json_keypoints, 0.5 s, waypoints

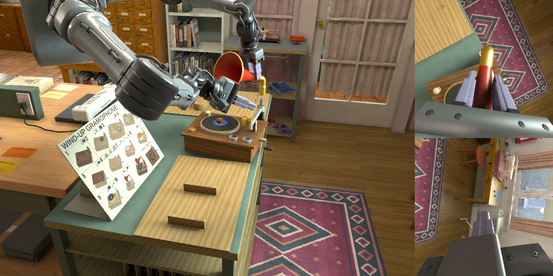R 506 -258 345, 88 -2 -47, 47 7 88, 0. L 688 119 298, 25 9 -96, 37 -93 1, 32. Base. Camera 80 -1196 798, 26 84 -49, 96 -29 -1
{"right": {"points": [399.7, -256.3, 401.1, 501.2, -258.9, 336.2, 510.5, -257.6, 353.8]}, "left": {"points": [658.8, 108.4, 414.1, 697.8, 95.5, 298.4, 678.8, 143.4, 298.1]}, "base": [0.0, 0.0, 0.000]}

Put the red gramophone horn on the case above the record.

{"right": {"points": [399.8, -256.7, 401.0, 501.2, -259.3, 336.1, 510.6, -258.0, 353.7]}, "left": {"points": [661.2, 106.6, 400.0, 693.0, 109.2, 283.9, 685.6, 127.9, 284.1]}, "base": [0.2, 0.0, 0.000]}
